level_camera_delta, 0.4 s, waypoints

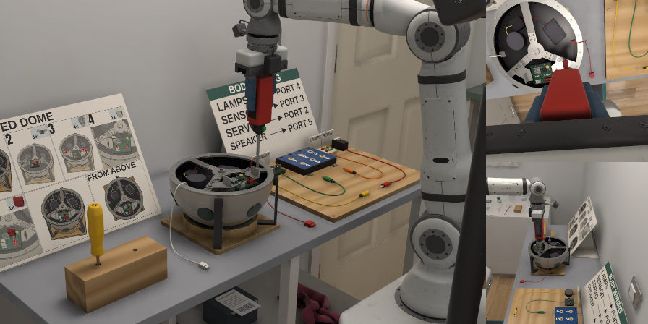R 51 501 1550, 0 100 1, 77 0 64, 42. Base. Camera 795, 1 38 92, 100 -3 0

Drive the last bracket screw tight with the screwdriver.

R500492500501498501490 B500500500
